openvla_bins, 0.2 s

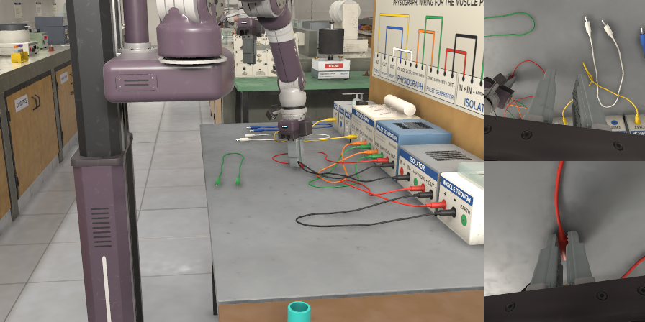R 152 4 1519, 8 97 21, 61 -22 76, 11. L 25 -316 1716, 1 100 9, 34 -9 94, 24. Base. Camera 1217, -1 -96 -28

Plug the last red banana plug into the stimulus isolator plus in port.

131 121 123 128 128 128 0 128 128 128 128 128 128 65 128 128 128
